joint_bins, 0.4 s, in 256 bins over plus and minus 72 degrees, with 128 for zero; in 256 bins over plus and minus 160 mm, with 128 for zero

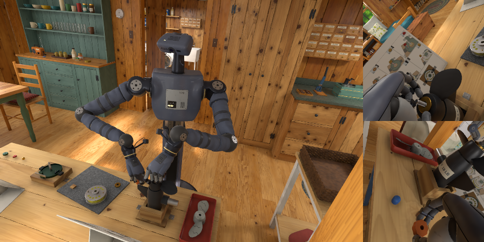R joints 27 62 -63 127 31 -49 34, 398 -178 51, 0 0 -100, 82 57 0, 24, tips 15 24 125, 24 64 125, 6 64 126, -10 41 58, -21 40 53. L joints 56 9 -56 92 43 -79 17, 543 -83 200, 0 0 -100, -68 73 0, 16, tips 18 -24 107, 17 -68 108, 6 -44 67, -10 -42 60, -21 -40 54. Torso joints 749. Base. Camera 1160 -40 806, -89 6 -46, 4 100 7

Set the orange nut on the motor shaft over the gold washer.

152 134 125 130 172 128 88 25 128 130 127 127 127 128 128 127 127 127 129 127 128 129 127 129 128 129 128 129 126 128 106 125 139 135 126 116 134 128 128 133 128 129 132 127 128 130 130 128 128 128
